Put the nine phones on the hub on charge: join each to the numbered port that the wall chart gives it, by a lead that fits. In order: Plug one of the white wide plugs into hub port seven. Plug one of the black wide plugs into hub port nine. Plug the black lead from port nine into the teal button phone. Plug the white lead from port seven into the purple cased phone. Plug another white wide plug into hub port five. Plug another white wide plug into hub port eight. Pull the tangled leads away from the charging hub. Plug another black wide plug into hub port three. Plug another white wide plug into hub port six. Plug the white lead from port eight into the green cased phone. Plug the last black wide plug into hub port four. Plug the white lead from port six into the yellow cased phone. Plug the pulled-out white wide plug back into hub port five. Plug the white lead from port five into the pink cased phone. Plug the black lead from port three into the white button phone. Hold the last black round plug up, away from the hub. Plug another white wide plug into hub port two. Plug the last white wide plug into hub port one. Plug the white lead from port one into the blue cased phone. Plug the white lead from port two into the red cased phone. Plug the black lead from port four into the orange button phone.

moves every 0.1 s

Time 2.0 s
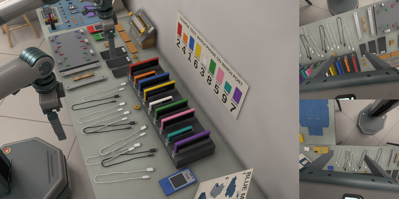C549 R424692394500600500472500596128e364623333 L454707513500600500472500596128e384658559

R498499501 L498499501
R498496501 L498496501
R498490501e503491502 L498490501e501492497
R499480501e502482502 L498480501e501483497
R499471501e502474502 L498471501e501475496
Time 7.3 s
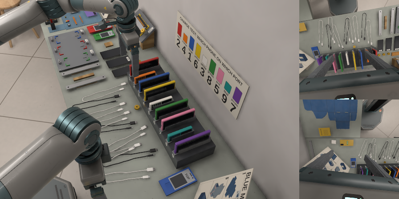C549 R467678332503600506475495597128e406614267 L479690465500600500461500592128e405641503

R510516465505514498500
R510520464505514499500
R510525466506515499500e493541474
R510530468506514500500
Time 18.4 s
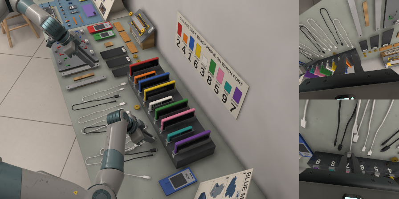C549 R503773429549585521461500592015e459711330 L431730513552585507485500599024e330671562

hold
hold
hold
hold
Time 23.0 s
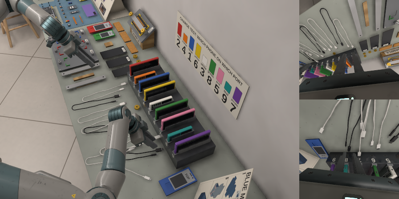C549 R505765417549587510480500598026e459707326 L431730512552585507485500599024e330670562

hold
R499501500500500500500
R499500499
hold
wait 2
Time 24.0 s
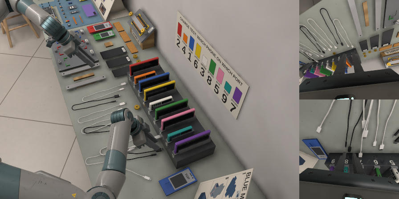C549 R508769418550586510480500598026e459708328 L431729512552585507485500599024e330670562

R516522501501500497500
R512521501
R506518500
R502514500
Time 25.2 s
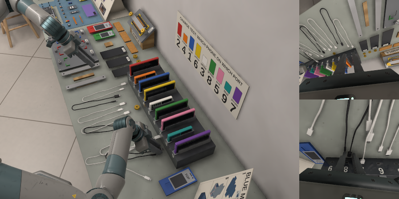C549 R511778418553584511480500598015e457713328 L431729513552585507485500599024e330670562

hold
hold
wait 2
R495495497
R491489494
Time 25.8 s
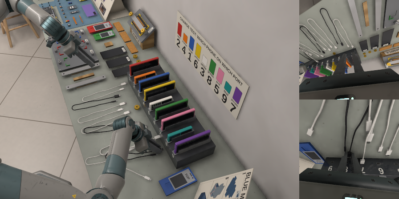C549 R510778418553584511480500598015e457713328 L431730512552585507485500599024e330670562

R488479488500498500500
R487474481500495500500
R492479470500492500500
R499488461500489500500
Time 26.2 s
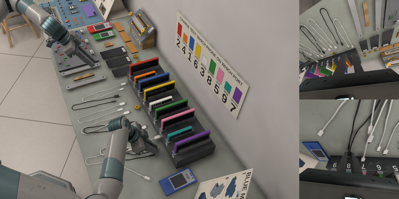C549 R507771413553584513476500597015e457709320 L431729513552585507485500599024e330670562

R509498459500488501500
R517504463500488501500
R522506475500491500500
R523505486500494500500
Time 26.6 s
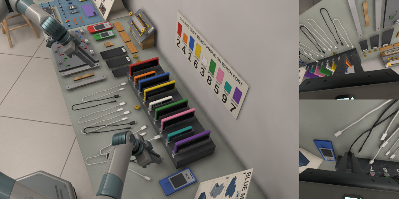C549 R511772401550585520463500593015e454705306 L431729512552585507485500599024e330670562

R520502495
R516500500500498500500
R510499501
hold
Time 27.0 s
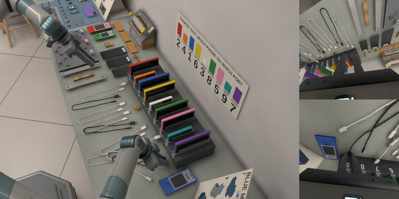C549 R517773400549585521460500592015e454704306 L431730512552585507485500599024e330670562

hold
hold
hold
hold
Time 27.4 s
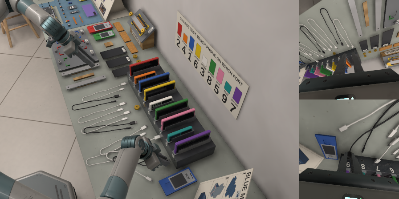C549 R518773400549584521460500592015e454704307 L431729512552585507485500599024e330670562

R501499501
R504499503
R505499503
R505499503
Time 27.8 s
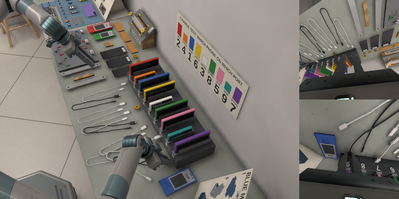C549 R519773401549585521460500592015e455704308 L431729512552585507485500599024e330670562

R505499502500500499500
R505499502
R505499502
R504499502
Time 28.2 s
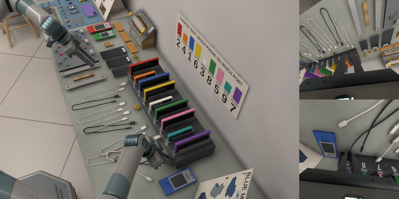C549 R521773402549584521460500592015e455705309 L431729512552585507485500599024e330670562

R504499501
R505499502
hold
R504499501
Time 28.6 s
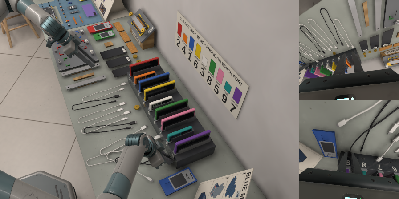C549 R521773402549585521460500592015e456704310 L431729512552585507485500599024e330670562

hold
hold
R505499501
R507499502
R508499503
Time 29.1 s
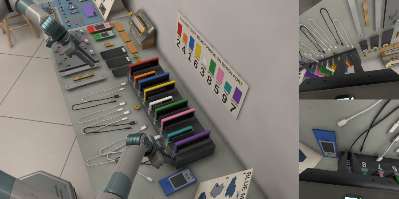C549 R522773402548585521460500592015e456704310 L430729512552585507485500599024e330670562

R509499503
R508499503
hold
R503499501
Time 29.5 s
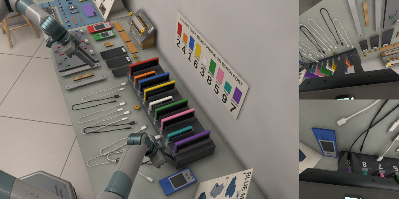C549 R522773403549585521460500592015e456704311 L430729512552585507485500599024e330671562

R500499499
R499499499
R498499499
R498499499
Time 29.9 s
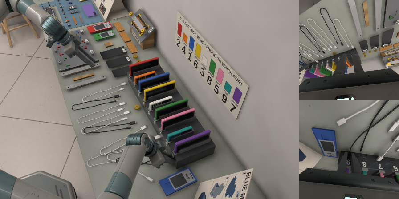C549 R522773403549584521460500592015e456704311 L431730512552585507485500599024e330671562

hold
hold
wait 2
R499499499500500500511
hold
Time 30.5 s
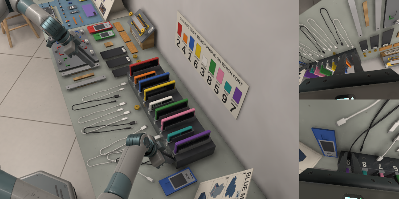C549 R522773403550584521460500592025e456705310 L431729512552585507485500599024e330670562

hold
hold
R499498500
R495491498
R490483496
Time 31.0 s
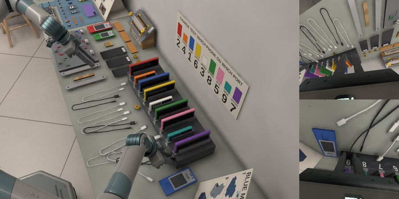C549 R522772402550584521460500592026e456704310 L431729512552585507485500599024e330670562

R484473493
R479467492500500500492
R475463497500499501500
R472464506500498502500
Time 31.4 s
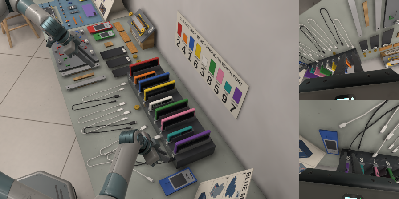C549 R516763400550584521460500592018e455700305 L431729512552585507485500599024e330670562

R474478517499497503500
R478495525498496504500
R484512523
R490521515499497502500
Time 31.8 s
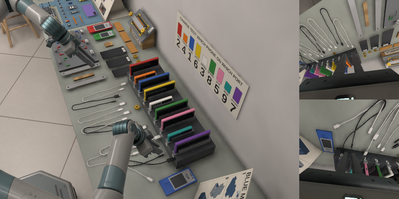C549 R509759407546586522457500590018e457699310 L431729512552585507485500599024e330670562

R494523507
R498518502
R499511500500500500500
hold
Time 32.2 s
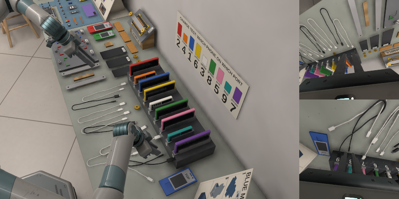C549 R508766409545586522455500590018e457702311 L431729512552585507485500599024e330670562

hold
R499500500
hold
hold
R504505501501500498497
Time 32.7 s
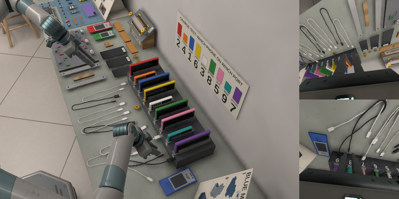C549 R508766409545587522456500590018e457702312 L431729512552585507485500599024e330670562

R509511502502500496500
R512519503503500494500
R512522503504500494500
R509523502503500495500
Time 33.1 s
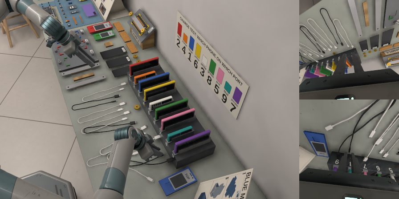C549 R511772410549584524456500590015e456706312 L431729512552585507485500599024e330670562

R506520502
R502516501501500498500
R500511501
R499507500
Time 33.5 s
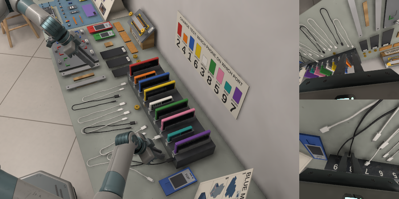C549 R513778411551582526456500590015e455710312 L431729512552585507485500599024e330670562

hold
hold
hold
R500501499500500500485
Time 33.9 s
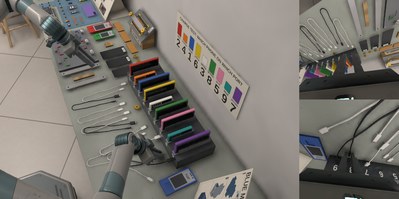C549 R513778411552581526456500590015e454710312 L431729512552585507485500599024e330670562

hold
hold
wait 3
R498494499
R496485498
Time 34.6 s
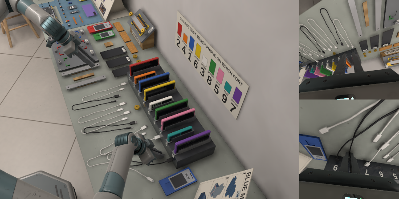C549 R513778411552581526456500590007e454710312 L431729512552585507485500599024e330670562

R493472497500501500500
R490461496
R487452496
R486449497500501501500
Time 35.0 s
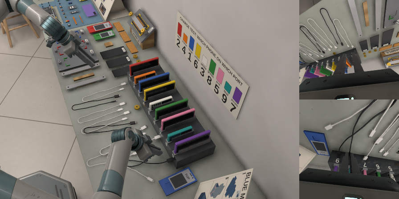C549 R510767410552581525456500590007e455705310 L431729512552585507485500599024e330670562

R486456501499502501500
R488467507499503502500
R498482512499503502500
R508494515499503501500
